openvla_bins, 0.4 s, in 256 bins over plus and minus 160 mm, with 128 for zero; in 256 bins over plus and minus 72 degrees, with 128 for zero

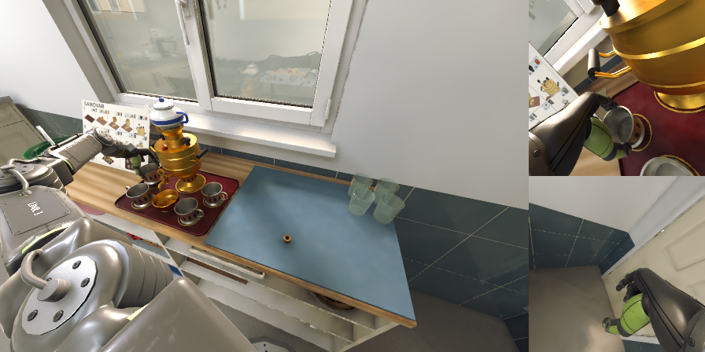R 545 253 88, 0 77 64, 91 -26 31, 38, tips 15 10 124, 15 84 125, 6 43 74, -10 40 66, -22 39 60. L -492 -26 768, -1 77 64, -21 63 -75, 67, tips 15 -9 124, 24 -93 127, 6 -89 125, -10 -43 56, -22 -42 51. Base. Head 37 40. Camera 554, 0 -76 -65

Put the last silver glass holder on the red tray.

128 128 128 128 128 128 101 128 128 128 128 128 128 128 128 128 128 128 128 128 128 128 129 128 128 128 128 128 138 128 128 128 128 128 128 128 128 128 128 128 128 128 128 128 128 128 128 128 128
